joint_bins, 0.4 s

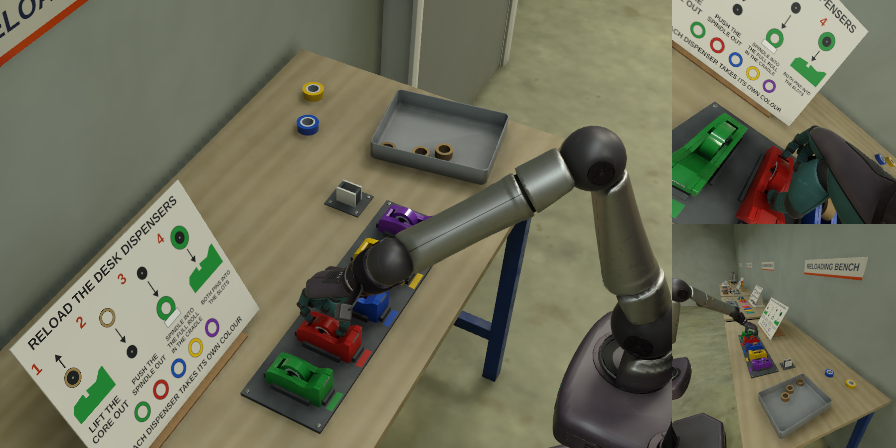R joints -4 26 32 97 -54 38 68, 559 231 61, 0 1 -100, 100 -1 0, 32, tips 14 15 124, 15 79 125, 7 44 72, -10 40 63, -22 40 57. Torso joints 565. Base. Camera -3 1179 1440, 35 -61 -72, -87 -50 0

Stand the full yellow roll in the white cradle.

135 119 137 118 146 141 107 95 128 124 128 128 132 128 128 128 128 128 128 129 129 128 129 128 128 128 128
